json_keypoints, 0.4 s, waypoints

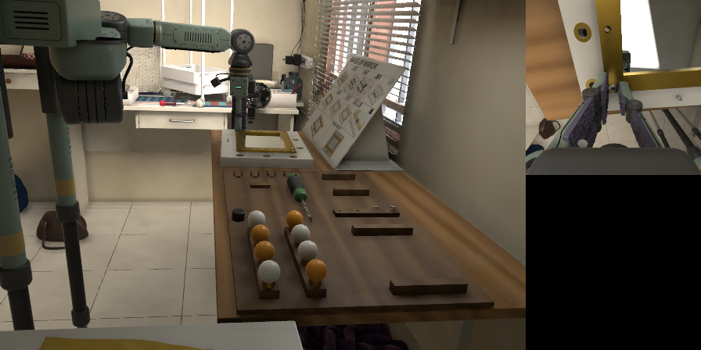R 516 459 54, 0 0 -100, -8 -100 0, 13. Base. Camera 492 -881 366, 7 94 -33, 100 -6 5
{"arm": {"points": [516.1, 459.3, 174.5, 517.7, 475.8, 54.5, 515.2, 442.7, 54.5]}, "base": [0.0, 0.0, 0.000]}

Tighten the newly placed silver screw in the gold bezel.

{"arm": {"points": [516.0, 459.3, 173.5, 517.1, 469.8, 53.5, 515.5, 449.0, 53.5]}, "base": [-0.2, 0.0, 0.000]}
